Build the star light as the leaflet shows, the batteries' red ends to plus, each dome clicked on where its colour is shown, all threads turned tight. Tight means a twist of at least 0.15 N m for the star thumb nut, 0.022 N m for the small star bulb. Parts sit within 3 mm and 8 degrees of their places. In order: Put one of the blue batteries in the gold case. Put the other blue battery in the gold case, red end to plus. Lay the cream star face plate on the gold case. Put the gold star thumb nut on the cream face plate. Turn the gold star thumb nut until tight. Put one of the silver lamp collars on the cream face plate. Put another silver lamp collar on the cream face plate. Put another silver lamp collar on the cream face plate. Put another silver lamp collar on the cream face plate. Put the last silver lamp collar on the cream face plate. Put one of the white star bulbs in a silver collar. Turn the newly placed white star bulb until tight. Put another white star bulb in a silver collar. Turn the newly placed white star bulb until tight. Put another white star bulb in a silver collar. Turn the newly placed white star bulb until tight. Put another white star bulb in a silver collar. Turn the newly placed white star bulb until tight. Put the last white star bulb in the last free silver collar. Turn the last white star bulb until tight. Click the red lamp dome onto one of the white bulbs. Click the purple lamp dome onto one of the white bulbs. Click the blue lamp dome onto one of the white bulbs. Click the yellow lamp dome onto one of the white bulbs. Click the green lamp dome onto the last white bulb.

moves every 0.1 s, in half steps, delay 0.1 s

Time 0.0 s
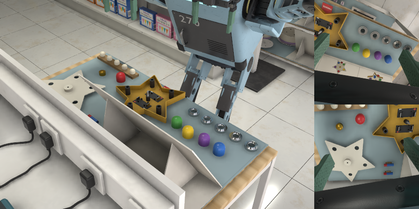C539 R462629538499600501582501442110e421589601 L539626505500600500581500442110e606587473

hold
B501502498
B502508493
B503515487
B505522481
B507527476
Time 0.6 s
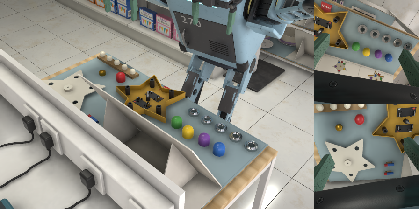C539 R463629538500600501580501440110e423589602 L539626503501600500580500440110e606587469

B509531473
B509533472
B508532472
B507529474
B507525477
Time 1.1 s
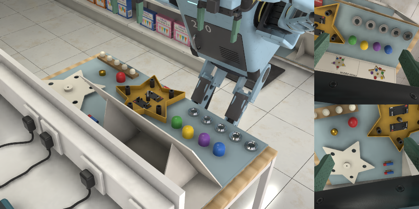C539 R469629533499600501573501431110e437589601 L541626489500600500573500431110e603587448

B505519483
B503512489
hold
hold
hold
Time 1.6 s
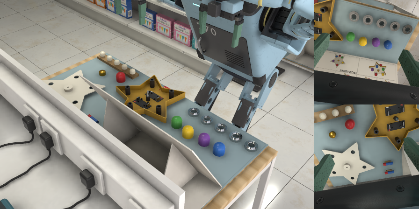C539 R471629531499600501570501429110e441589601 L541626486500600500570500429110e601587442

hold
hold
hold
hold
hold
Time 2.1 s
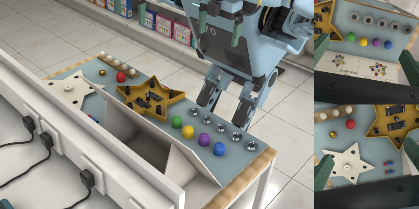C539 R470629532500600501570501429110e441589601 L541626486500600500570500429110e601587442

R494508493500508500486 L504512493500496500488
R490518484500522500473 L512528483500492500477
R486528475500554500500 L523552466500478500500
R483532469500584500480e505492487 L532572453500464500480
R480536468500602500500 L540584443500454500500
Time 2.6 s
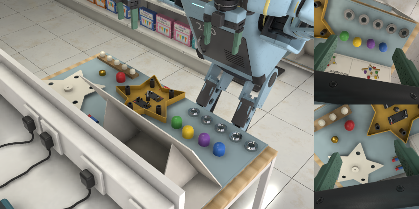C539 R467634527500600501539501408069e442589598 L545636479501600500581500441075e609594439

R480538466500608500486 L544590441500450500489
R478542466500612500500e505496478 L544594441500448500500
R478540466498612500486e509490477 L542594441498448500491
R478538466498612500500e509492475 L543592439498450500500
R480538466500612500486e508496472 L544594441498450500500
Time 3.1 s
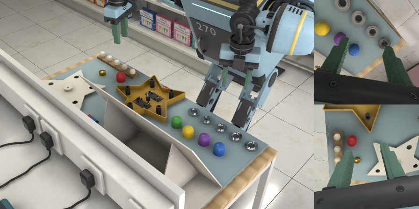C539 R461645518500600501441500419042e443587592 L557661463500600500599500484055e628611437

R479540464500612500500e509496469 L546594440500450500500
R477540464500612500495e509496469 L544592441500450500500
R478538466500612500500e509498469 L540588443498452500500
R478540466500612500500e511498467 L537580448498458500500
R478540466500612500500e512500464 L528558463498468500500
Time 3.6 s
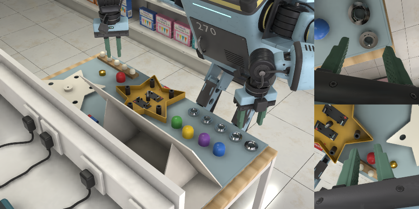C539 R455656508500600501401500512023e446587583 L568685448500600500596500529055e644623442

R480538466500612500500e514500464 L517534477498480500500
R478540466500610500500e504518464 L508516490500492500500
R477540464500612500500e502524465 L501504498500498500500
R477540464500612500500
R480540466500612500500e504526464
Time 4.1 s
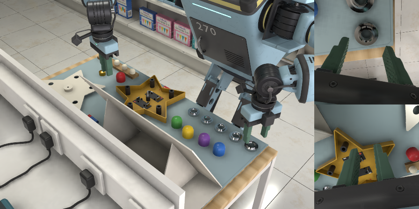C539 R450666500501600501451500587023e447590575 L570690445500600500592500538055e646624443

R480538466500612500500e503528469
R478540466500612500500e508526463
R477540464500612500500e506534464
R477542462500606500500
R471554453500572500500
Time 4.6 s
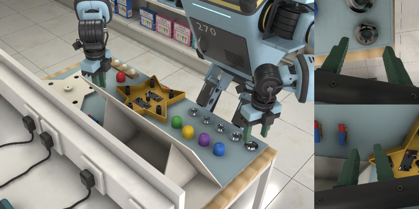C539 R443677489501600500559500581023e450599562 L570690445500600500593500538055e646624443

R465564445500534500500
R471556453 L500502498
R481536470
R491516486
hold
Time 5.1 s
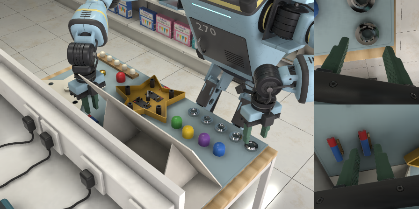C539 R437689480501600500570499571023e454612552 L570690445500600500593500538055e646624443

hold
hold
R500510498500502500500
R499520496
R501532496500502500500e499528496
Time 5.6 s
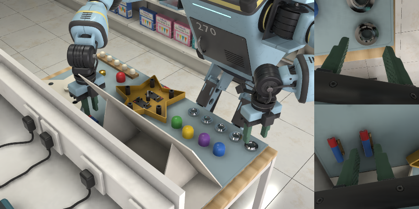C539 R437690479500600500571500571023e454613551 L570690445500600500593500538055e646624443

R500538498e496534499
R498534500
R500522500
R502510500
hold
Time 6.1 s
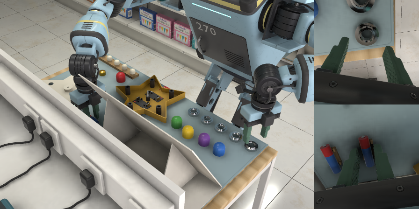C539 R437698479500600500571500570023e454620550 L570690445500600500593500538055e646624443

hold
hold
hold
R500500500500500500484
hold
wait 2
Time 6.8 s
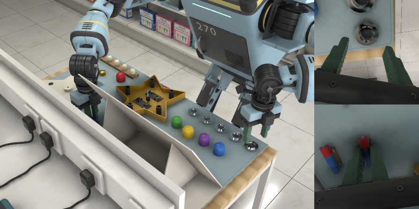C539 R437698479500600500571500570013e454620550 L570690445500600500593500538055e646624443

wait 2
R500486500
R500468500
R505438503
R517418510502500500500
R543420525503500497500
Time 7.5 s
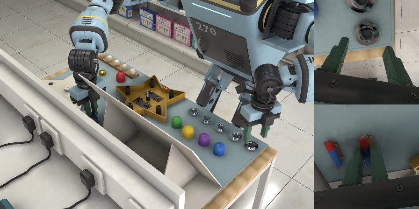C539 R438689479500600500571500570013e453612553 L570690445500600500593500538055e646624443

R573442541505500495500
R590472551
R599496557503500497500
R604512560505500495500
R604516558505500495500
